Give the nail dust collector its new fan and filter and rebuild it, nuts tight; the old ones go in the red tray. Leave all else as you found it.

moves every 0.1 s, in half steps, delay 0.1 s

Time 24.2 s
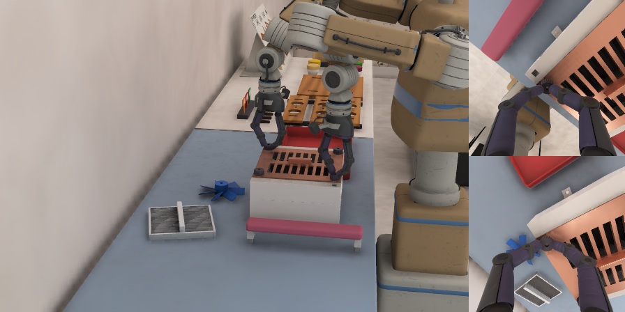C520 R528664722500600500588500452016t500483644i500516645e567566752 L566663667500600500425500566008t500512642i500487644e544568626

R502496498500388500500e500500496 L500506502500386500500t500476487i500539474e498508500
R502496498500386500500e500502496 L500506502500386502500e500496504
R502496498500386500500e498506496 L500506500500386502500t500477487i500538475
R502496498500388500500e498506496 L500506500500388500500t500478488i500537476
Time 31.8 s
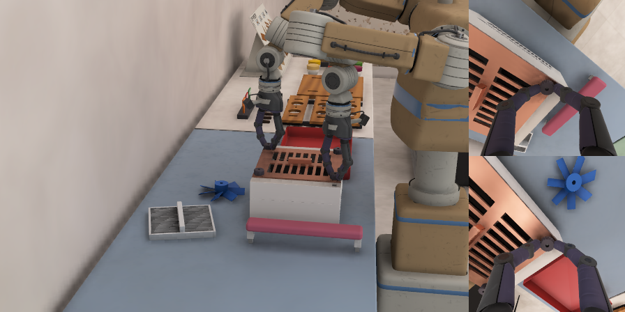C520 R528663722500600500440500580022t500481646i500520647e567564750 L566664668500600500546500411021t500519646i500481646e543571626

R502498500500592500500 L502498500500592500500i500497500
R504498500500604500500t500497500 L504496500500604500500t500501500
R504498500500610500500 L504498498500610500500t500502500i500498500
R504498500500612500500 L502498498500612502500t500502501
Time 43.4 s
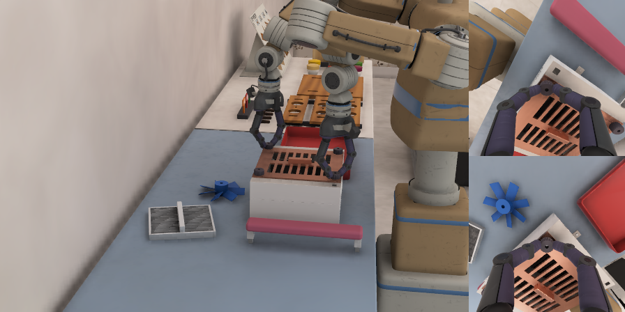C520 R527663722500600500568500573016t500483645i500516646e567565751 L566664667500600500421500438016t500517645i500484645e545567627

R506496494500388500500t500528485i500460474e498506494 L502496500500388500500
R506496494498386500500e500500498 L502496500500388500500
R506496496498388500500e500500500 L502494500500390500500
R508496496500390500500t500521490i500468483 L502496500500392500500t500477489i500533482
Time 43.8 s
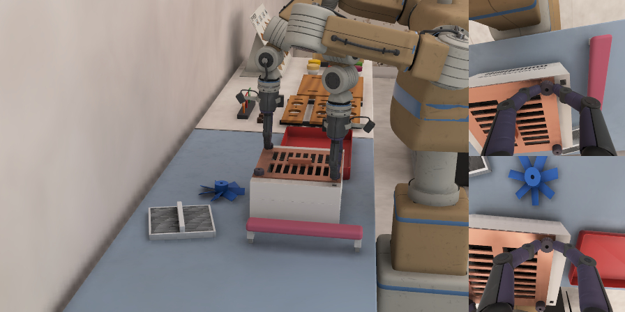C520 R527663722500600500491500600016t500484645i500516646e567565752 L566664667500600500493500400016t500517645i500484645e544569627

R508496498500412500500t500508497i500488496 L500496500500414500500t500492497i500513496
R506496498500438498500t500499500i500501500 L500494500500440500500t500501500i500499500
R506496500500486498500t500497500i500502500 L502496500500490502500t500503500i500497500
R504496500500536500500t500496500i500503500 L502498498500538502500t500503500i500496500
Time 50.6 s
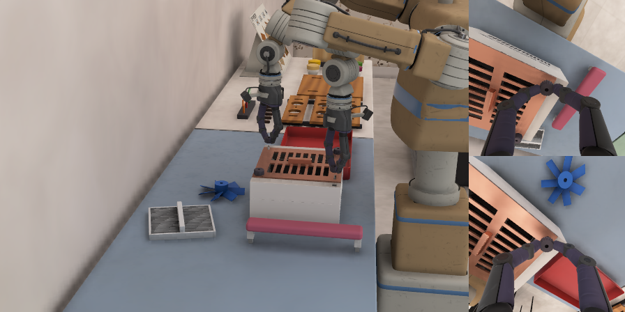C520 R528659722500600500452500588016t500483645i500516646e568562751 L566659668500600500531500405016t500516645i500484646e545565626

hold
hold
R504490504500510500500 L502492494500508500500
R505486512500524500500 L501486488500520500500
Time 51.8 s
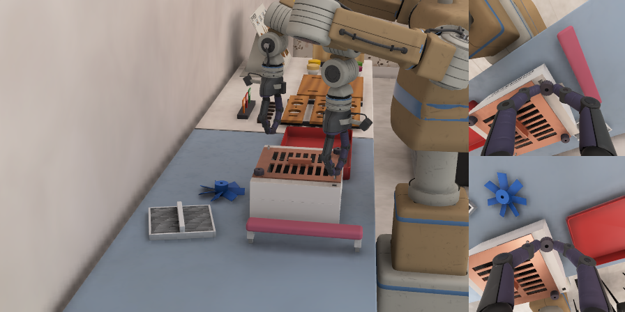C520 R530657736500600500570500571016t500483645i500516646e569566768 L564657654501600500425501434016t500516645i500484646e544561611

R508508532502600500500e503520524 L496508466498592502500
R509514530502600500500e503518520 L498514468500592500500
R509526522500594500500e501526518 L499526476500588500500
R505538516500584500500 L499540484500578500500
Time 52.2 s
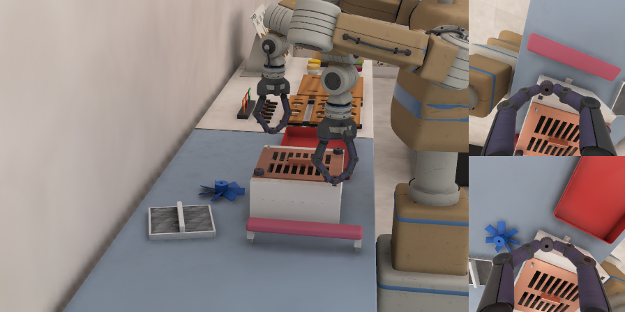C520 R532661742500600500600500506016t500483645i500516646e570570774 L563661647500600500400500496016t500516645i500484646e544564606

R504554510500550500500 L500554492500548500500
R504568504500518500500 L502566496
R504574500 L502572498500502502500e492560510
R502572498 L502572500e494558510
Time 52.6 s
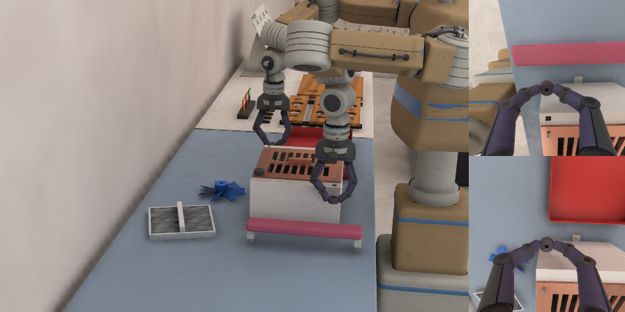C520 R532675743501600500599500483016t500483645i500516646e569581773 L562675646501600500401501517016t500516645i500484646e541577607

R502570498 L504570500e498562506
R502568500 L504568500e500558504
R502558500 L502556500
R502542500 L502542500
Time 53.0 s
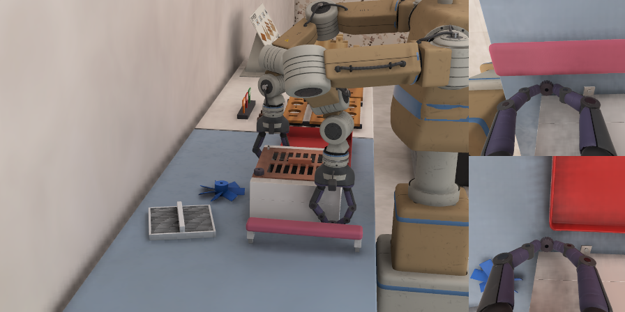C520 R532690743500600500599500483016t500483645i500516646e568591770 L563690646500600500401500516016t500516645i500484646e541589609

R504526500 L502526500
R504518500t500521490i500469484 L502518498t500480491i500530485
R502508500t500507497i500489496 L502508500t500493497i500511496
Rt500499500i500501500 Lt500501500i500499500
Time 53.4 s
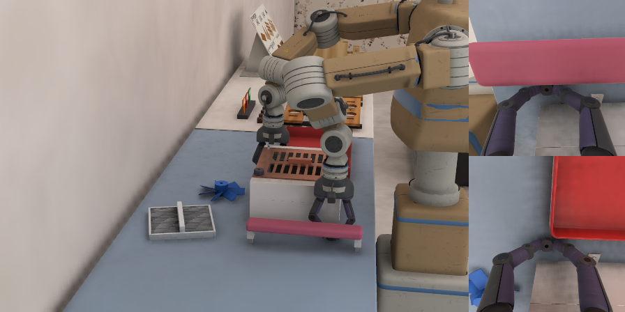C520 R532695743500600500599500483017t500483645i500516646e568594769 L563695646500600500401500517017t500517645i500483646e542593609

Rt500497500i500503500 Lt500503500i500497500
Rt500495500i500504500 Lt500505500i500496500
Rt500494501i500507500 Lt500506500i500495500
Rt500494501 Li500495500
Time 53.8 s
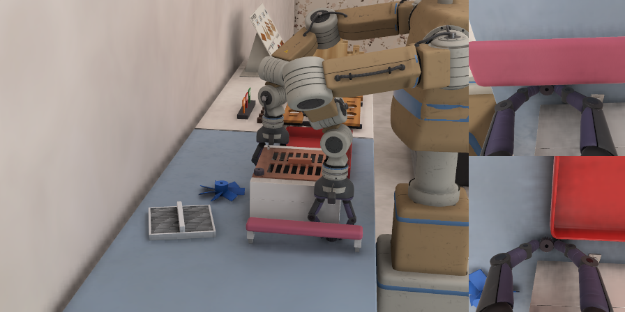C520 R532695743500600500599500484027t500478645i500521646e568594769 L563695646500600500401500516026t500522645i500479646e542593609

Rt500498501i500504500 Lt500503501
hold
hold
R504486498 L502488500
R504474498 L502476500
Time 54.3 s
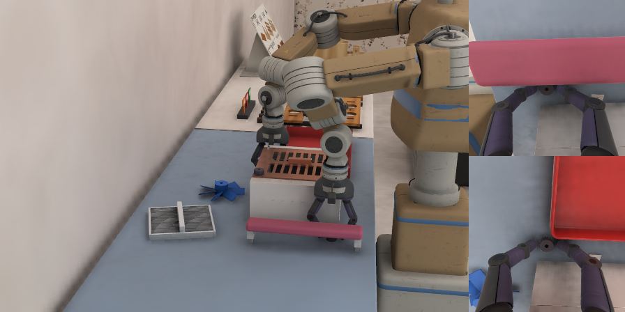C520 R532695743500600500599500484033t500475646i500525646e568593769 L563695646500600500401500516033t500525646i500476646e542592609

R502458500 L502458500
R502442500 L502444498
R504434500 L502434498
R504432500 L502434500
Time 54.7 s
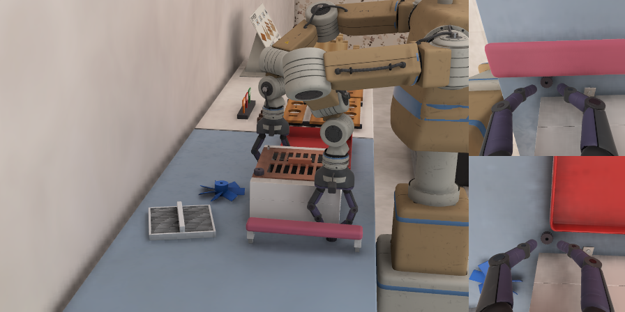C520 R532685743500600500599501484033t500475646i500525646e569586772 L562685646500600500401500516033t500525646i500475646e541584607

R502432500 L502434500
R502430500 L502432500e504438494
R502432500 L502434500
R506432498500506500500e504452498 L500432502500506500500
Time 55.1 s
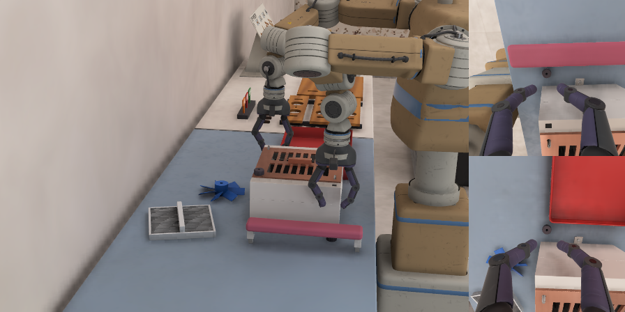C520 R532669743500600500599500483033t500476646i500525646e569577775 L562669646500600500401500516033t500525646i500475646e542571606

R521436487500530500500e506448498 L488436509500530500500
R537442474500558500500e508446496 L471444523500558498500
R554458463500582498500e506464498 L456460532498580498500
R564478457498598498500e504478496 L450478538500594500500
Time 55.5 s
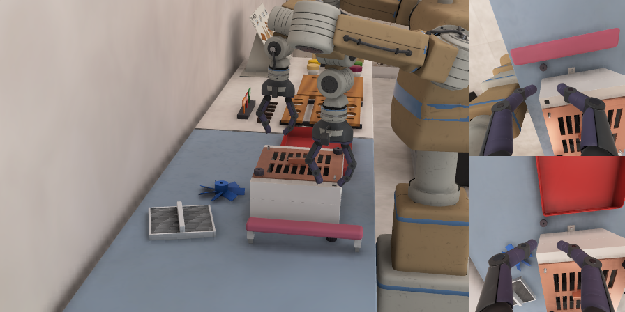C520 R537658739499600501589501455033t500475646i500525646e571566775 L558658649500600500411500545033t500525646i500475646e544561606

R566492455498602500500e500488492 L448492540500598500500
R568498453500604498500e497490486 L446496539500600502500
R568498453498602498500e493500480 L446498537502600502500
R568498453498602500500e493498478 L446498535502600502500
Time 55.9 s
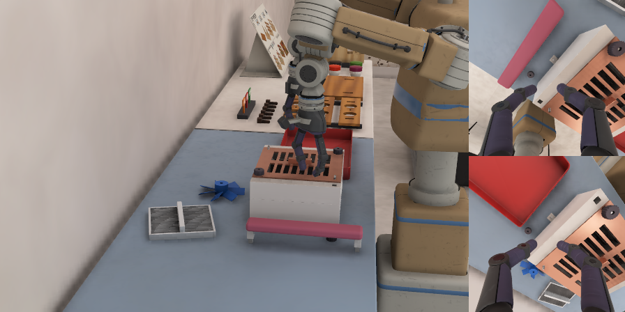C520 R551656730499600501534501406033t500475646i500525646e571564773 L546657658501600499464501593033t500525646i500475646e545560612

R568498453498604500500e493492472 L446498537502600502500
R566498453500604498500 L446498539500600502500
R564500455498594498500 L446496537500598502500
R560500461498580498500 L446496537502598500500
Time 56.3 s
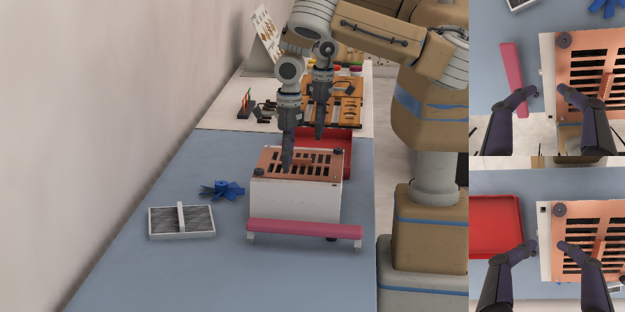C520 R565656720499600501459500409033t500475646i500525646e569564766 L533657666500600499537500593033t500525646i500475646e546558622

R546500470500550500500 L448498538502590500500
R531500481500522500500 L454500534502576502500
R516500491 L465500524502548502500
R506498496 L477500517500522502500
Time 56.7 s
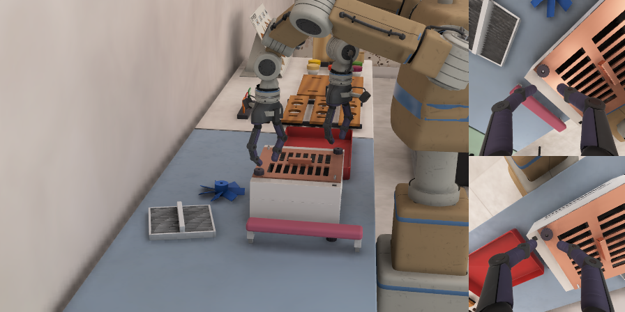C520 R574657714499600500433500426033t500475646i500525646e568565761 L522657674501600500584499555033t500525646i500475646e548559633

L490498508
hold
hold
hold
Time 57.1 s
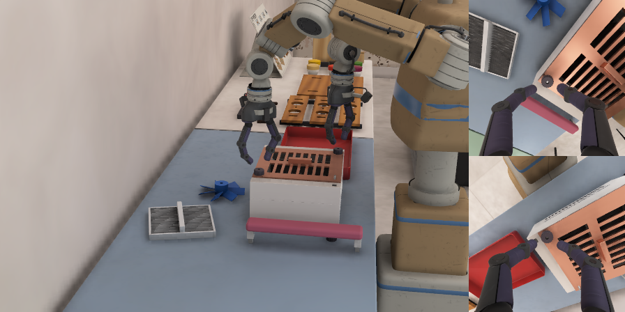C520 R574657714500600500433500426033t500475646i500525646e568565761 L519657676500600500586500550033t500525646i500475646e549560634

hold
hold
L502498500
R502498498
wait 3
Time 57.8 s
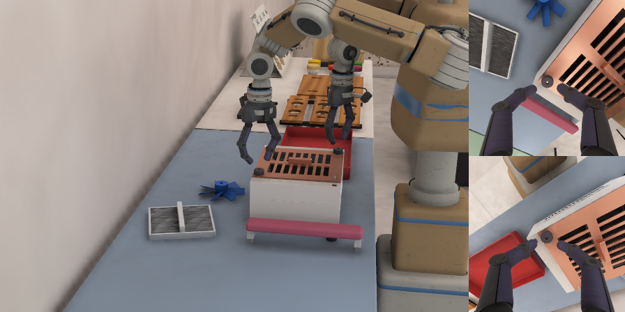C520 R574657714500600500433500426033t500475646i500525646e568565761 L519657676500600500586500550033t500525646i500475646e549560635

R502504498500506500500 L504504498500508500500
R502512498500510500500 L504510498500516500500
R502520498500516500500 L504518500500526500500
R502524498500520500500 L502524500500534500500
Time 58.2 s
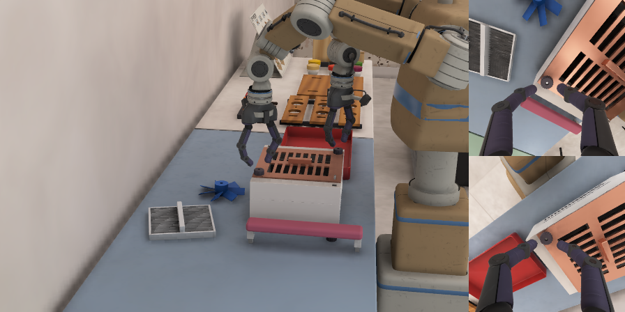C520 R574660714500600500428500431033t500475646i500525646e567568760 L520660676500600500592500540033t500525646i500475646e549561635

R502520500500516500500 L502520500502530500500
R502514500500510500500 L502512498502518500500
R502506498 L502506498500508500500
R504502498t500506500i500495500 L502504498t500494500i500505501
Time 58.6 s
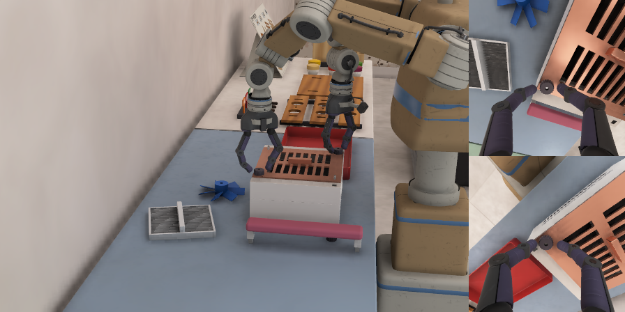C520 R574664713500600500422500437033t500475646i500525646e566571760 L520663676501600500597499526033t500525646i500475646e548563636

R504500500t500504499i500495499 Lt500489500i500511501
R502500500t500519493i500474490 L502500498t500495500i500505500
R502500500t500505500i500496500 Lt500488496i500517494
Rt500500501i500502501 L502498498t500475487i500534480
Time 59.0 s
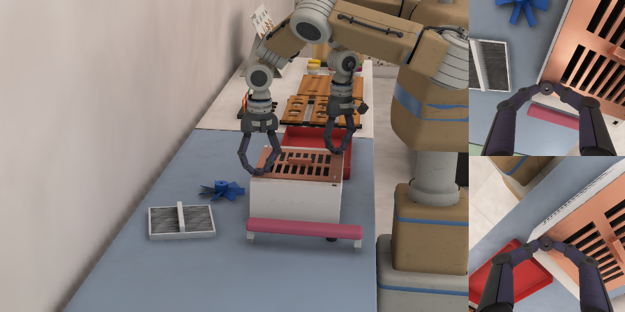C520 R574664714500600500422500437018t500482645i500517645e566571760 L520664676501600500597500525020t500519646i500482647e548563636

Rt500517493i500477490 Lt500465478i500547466
Rt500533480i500456470 Lt500461473i500551458
Rt500541471i500448456 Lt500461473i500551457
Ri500449457 L502496498500500502500t500460472i500553455
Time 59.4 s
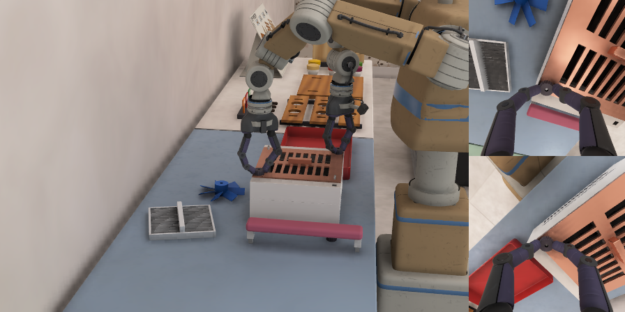C520 R574664714500600500422500437016t500483645i500516644e566571760 L520664676501600500597499525016t500516645i500483645e548564636

R500496498500492500500i500448456 L500496498500492502500
R500496498500478500500t500539473e502490496 L500496498500476500500
R500496498500454500500 L500496498500454500500
R500496498500428500500 L500496498500428500500
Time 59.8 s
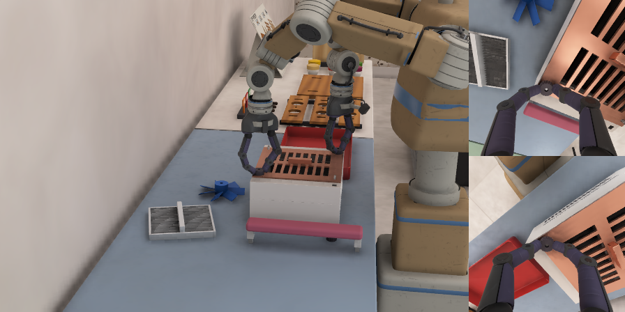C520 R574664714500600500434500425016t500484644i500516644e567570759 L520664676500600500591500542016t500516645i500483645e548565636

R500496498500412500500 L500496498500412500500
R500496498500408500500 L502496498500408500500
R500496498500400500500t500538474i500449458 L502496498500400500500t500463476i500550461
R500496496500394502500t500537475i500450460e502486492 L502496498500396500500t500465478i500548465
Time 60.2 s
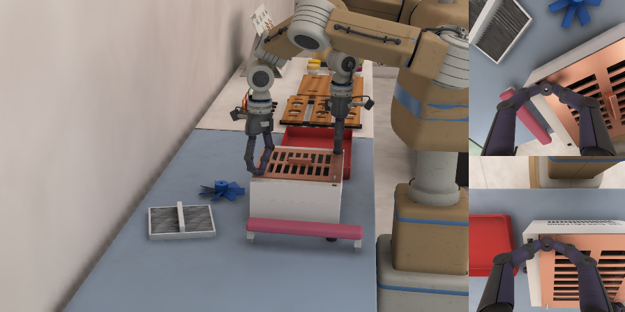C520 R574664714501600500496500400016t500484644i500516644e567569759 L520664676500600500543500590016t500516645i500483645e546569634

R500496496500388502500 L502496498500390500500t500467480i500546467
R500496496500388500500 L502496498500390502500t500468481i500545469
R500496496500386500500t500537476i500451461 L502496498500388502500t500469482i500544471
R500496496500386500500e502486496 L504496498500388500500
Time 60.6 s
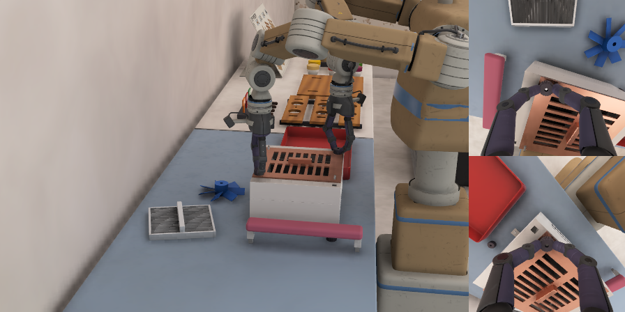C520 R574664714500600500572500430016t500484644i500516644e567567758 L520664676500600500462500593016t500516645i500483645e545574632

R502496496500388500500 L504496498502390500500t500469483e500504500
R502496496500386500500 L504496498502388500500t500470483i500543472
R502496496500388502500 L504496498500390500500e502502504
R502496496498388502500t500536477i500451462 L504496500500388500500e504500508
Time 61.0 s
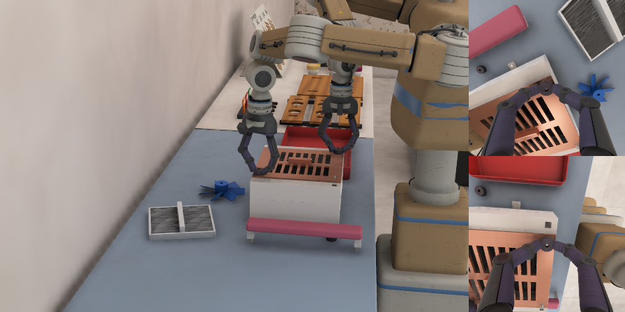C520 R574664714500600501600500506016t500484644i500516644e567564757 L519664676500600500406500535016t500516645i500483645e544575632

R502496496498386500500 L504494500500388500500e504502508
R502496496500386500500 L504496500500386500500i500542473e500502506
R502496496500388500500 L504496500500388500500e500500504
R502496496500390500500 L502496500500390500500e500500504
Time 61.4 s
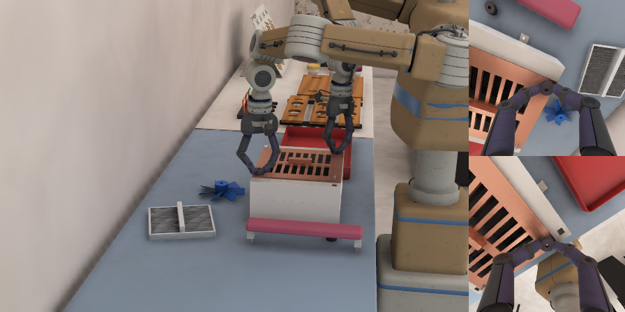C520 R574664714500600500561500579016t500484644i500516644e568561756 L520664675500600500412500452016t500516645i500483645e545575632

R502496498500390500500 L502496500500390500500e500500504
R502496498498388500500 L502496500500390500500
R502496498498388500500 L502496500500390500500e502506506
R502496498500388500500 L502496502500388500500e500494504
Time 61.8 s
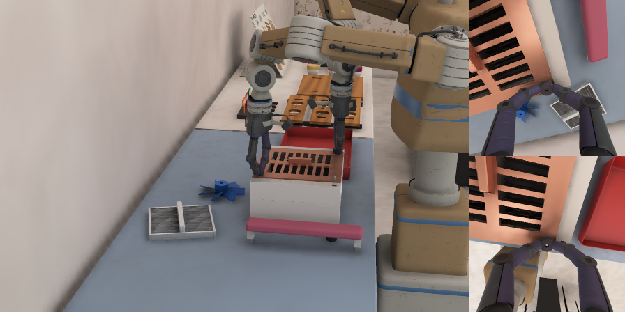C520 R574664714500600500482500598016t500484644i500516645e569559755 L520664675501600500477500403016t500516645i500483645e544575632

R502496498500390500500e504484490 L502496500500390502500e502496504
R502496498500390500500 L502496500500388502500e500502502
R502496498498388500500 L502496500500388500500e502502506
R502496498498390500500 L500496500500390500500e500498504
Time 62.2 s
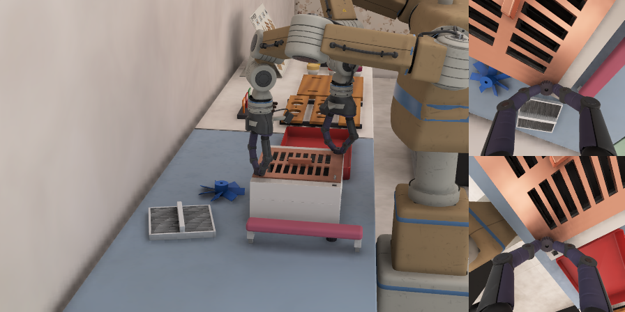C520 R574664714500600500415500553016t500484644i500516645e570556752 L520664676500600500556500417016t500516645i500483645e545575632

R502496498500400500500t500520491i500471485 L500496500500400500500t500484493i500524489
R502496498500424500500t500501500i500499500 L500496500500424500500t500499500i500500501
R502496498500466500500t500498500i500502500 L500496500502466500500t500502500i500498500
R502496500500518500500t500497500i500503500 L502496498500520502500t500503500i500496500
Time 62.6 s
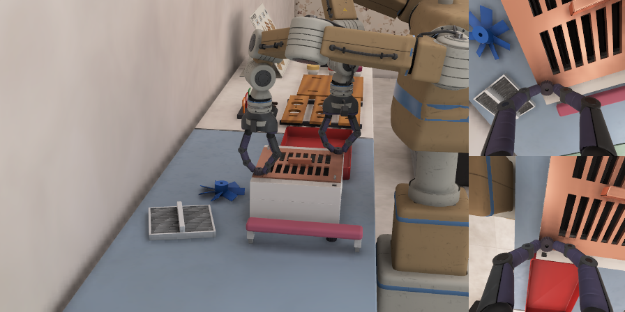C520 R574664714500600500400500502020t500482645i500518645e570555751 L520664676501600500591500458020t500519646i500482646e544576632

R502498500500564500500 L502498498500566502500e504482506
R502498500500594500500 L502498500500594500500
R502498500500606500500 L504496500500606500500
R502498500500610500500e498510506 L504496498500610500500t500500499
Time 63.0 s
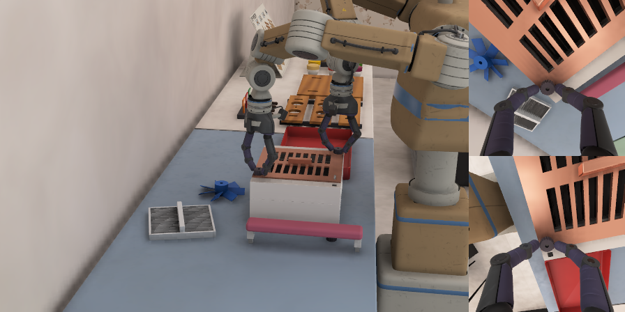C520 R574664714500600500420500560023t500480645i500520645e569557753 L520664676500600500548500412025t500521645i500479646e545572633

R502498498500612500500 L502498498500612500500
R502498498500610500500 L502498498500610500500
R502498500500610500500 L504496498500610500500t500501500i500499500
R502496500502610500500 L504496498500610500500t500502501i500498501
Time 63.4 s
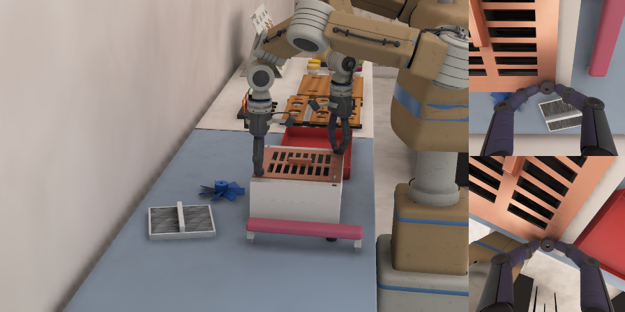C520 R574664714500600500491500600024t500480645i500520645e569559755 L520664676500600500467500406025t500521645i500479646e546567634

R504496500502610500500e498508504 L502498500500610500500e502500504
R504498500500610502500 L502498498500610500500t500502501e498508500
R502498498500612502500 L502498498500612500500i500499500e500504502
R502498498500612500500 L502498498500610500500e500504502
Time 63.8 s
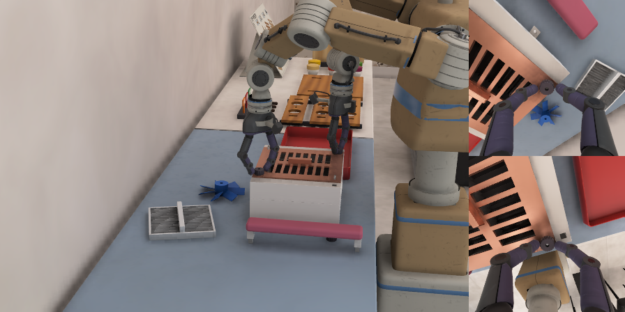C520 R574664714500600500567500574024t500480645i500520645e568561756 L520664676500600500408500461029t500523646i500477647e547567634

R502498500500612500500 L504496500500612500500i500499500e500504502
R502498500500610500500 L502496500500610500500e500504502
R502498498500610500500 L502498498500610502500
R502498498500612500500 L504498498500612502500e502502506
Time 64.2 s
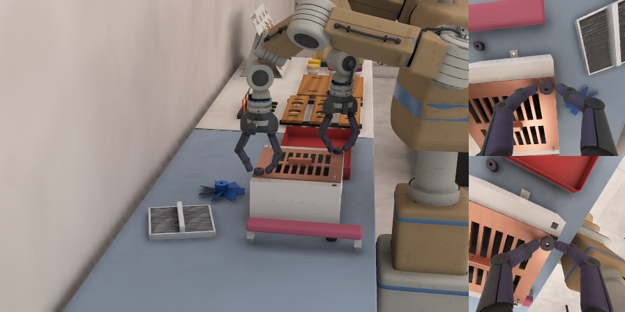C520 R574664713500600500600500499024t500480645i500520645e568564757 L520664676500600500410500543030t500523646i500477646e547566635

R502498500500612500500t500499500i500501500 L504496500500612500500e500504502
R502498500500612500500t500498501i500502501 L502498498500612500500e498508500
R502498500500612500500t500498501 L502498498500612500500e500504502
R502498500500612500500t500498501i500502501 L502498498500612500500e502502506
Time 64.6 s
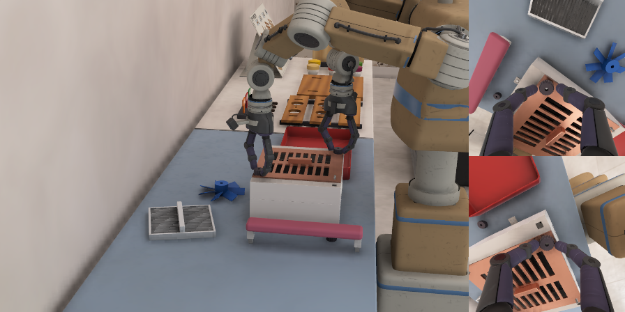C520 R574664714500600500566500425027t500478645i500522646e567566758 L520664676500600500471500596030t500523646i500477646e547567634

R504496498500612500500t500498501 L502496500500612500500e500504502
R504496498500610500500t500498500 L502496500500610500500e500504502
R502498500500612500500 L502498498500612500500e500504502
R502498500500612500500i500501501 L504498498500612500500
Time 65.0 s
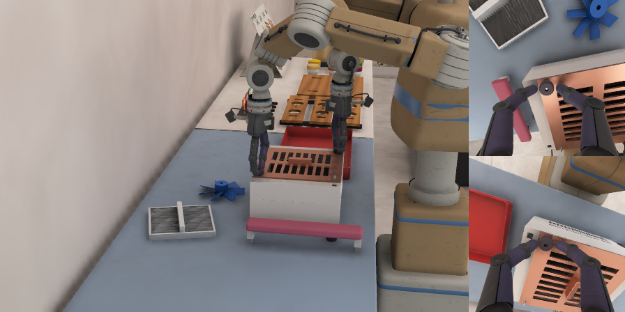C520 R574664714500600500489500401030t500476646i500522646e567569759 L520664676500600500552500586030t500523646i500477647e547567635

R502498498500612500500t500505500i500496500 L504498500500612500500t500496500i500505500
R504498500500610500500t500504500i500496500e500508504 L502496500500610500500
R502498500500588500500t500504500i500495500 L502496498500588500500t500496500
R502496498500542500500i500495500 L502496498502542500500t500496500i500505500
